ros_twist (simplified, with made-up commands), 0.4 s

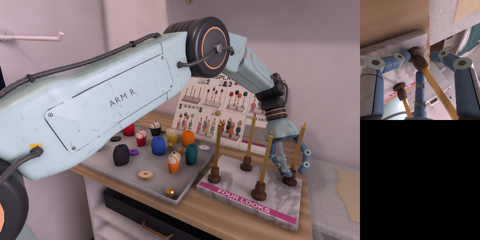R 384 -503 54, -48 -26 -84, -74 -40 54, 39, tips 0 -28 147, 24 14 147, -24 14 146. Base. Camera -143 -244 385, 93 11 -36, 13 -99 3

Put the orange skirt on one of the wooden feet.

twist: {linear: {x: 0.052, y: 0.029, z: 0.095}, angular: {x: -0.09, y: -0.28, z: 0.07}}
gripper: {position: 0.056}
thumb: {thumb_x: 0.000, thumb_y: -0.015, thumb_z: 0.000}
index: {index_x: 0.014, index_y: 0.009, index_z: 0.000}
middle: {middle_x: -0.013, middle_y: 0.007, middle_z: 0.000}
cmd_vel: {linear: {x: 0.000, y: 0.000}, angular: {z: 0.000}}
